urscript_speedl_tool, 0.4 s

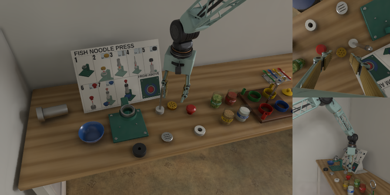R 159 717 743, 1 100 -1, -95 1 32, 72. Camera 802, 2 70 71, 100 -3 0

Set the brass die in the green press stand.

speedl(in_tool([-0.002, 0.000, 0.008, 0.00, 0.00, 0.00]), a=5)
rq_move(151)
